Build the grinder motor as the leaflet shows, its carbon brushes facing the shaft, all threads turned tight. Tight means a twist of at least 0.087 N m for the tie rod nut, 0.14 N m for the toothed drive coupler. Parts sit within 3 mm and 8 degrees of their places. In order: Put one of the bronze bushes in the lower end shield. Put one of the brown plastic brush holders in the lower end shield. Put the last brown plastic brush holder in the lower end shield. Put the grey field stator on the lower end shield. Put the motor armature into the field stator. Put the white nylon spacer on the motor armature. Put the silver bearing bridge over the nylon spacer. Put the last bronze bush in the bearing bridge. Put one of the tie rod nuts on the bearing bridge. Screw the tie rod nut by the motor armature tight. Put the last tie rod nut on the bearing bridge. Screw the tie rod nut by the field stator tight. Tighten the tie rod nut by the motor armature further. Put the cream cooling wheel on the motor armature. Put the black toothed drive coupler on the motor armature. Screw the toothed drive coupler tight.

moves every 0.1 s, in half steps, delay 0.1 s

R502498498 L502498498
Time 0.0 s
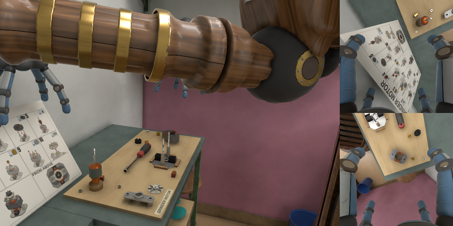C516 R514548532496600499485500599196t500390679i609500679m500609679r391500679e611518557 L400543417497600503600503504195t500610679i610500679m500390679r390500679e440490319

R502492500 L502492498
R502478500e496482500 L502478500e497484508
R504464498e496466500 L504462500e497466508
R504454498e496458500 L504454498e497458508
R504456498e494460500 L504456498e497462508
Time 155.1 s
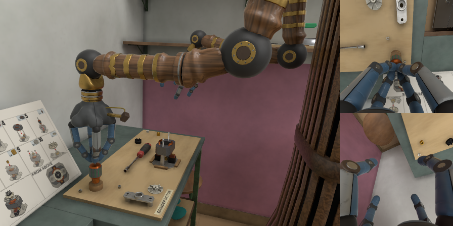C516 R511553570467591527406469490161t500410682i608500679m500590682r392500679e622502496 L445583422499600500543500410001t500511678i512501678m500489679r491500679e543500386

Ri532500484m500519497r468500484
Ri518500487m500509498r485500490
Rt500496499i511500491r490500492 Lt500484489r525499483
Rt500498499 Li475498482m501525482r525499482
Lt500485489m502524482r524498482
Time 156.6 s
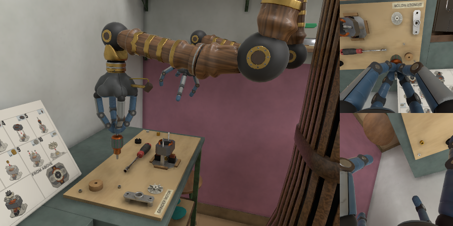C516 R511553570467591527406469490143t500415679i645500658m500577679r354500658e622502496 L464562439498600500544500410001t500510678i512500678m500489678r490500678e555502386

Rt500508500m500488500 L579482573500498498500
Rt500508500m500488500 L580486571
Rt500508500m500488500 L580488571
Rt500508500m500488500 L582490571502498498500
Rt500510500m500488500 L578492567
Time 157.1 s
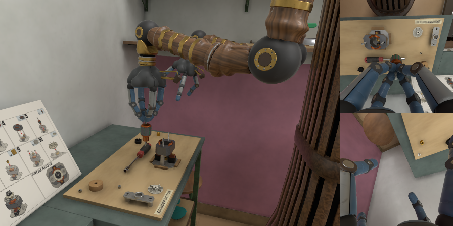C516 R511553570467591527406469490112t500428679i645500658m500559679r354500658e622502496 L486558460499600500546500411001t500510678i512500678m500489678r491500678e560502387

Rt500512500m500488500 L568494559
Rt500512500m500488497 L555498548
R502498496t500512500m500488492 L542502537500498500500
Rt500512500m500489489 L527504522
Rt500512499m500488488 L514500507
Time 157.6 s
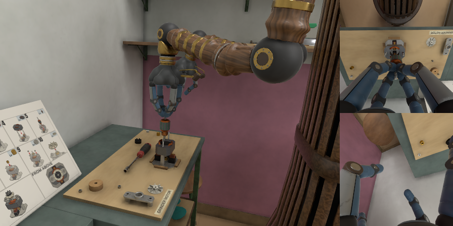C516 R511553570467591527406469490073t500447679i645500658m500539671r354500658e622502496 L500559472499600499547500412001t500510678i512500678m500489678r490500678e561502389

Rt500512493m500489492
Rt500512489m500489496
Rt500510488
Rt500512491m500494499
Rt500510495m500496499
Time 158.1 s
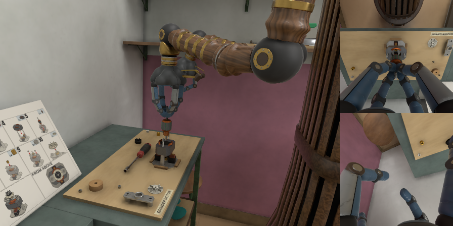C516 R511553570467591527406469490039t500466665i645500658m500525663r354500658e622502496 L500559472499600499547500412001t500510678i512500678m500489678r491500678e561502388

R500498496t500507498 L500498498
Rt500504499
Rt500504499
Rt500504500 L502498496502500500500
Rt500502499m500498499
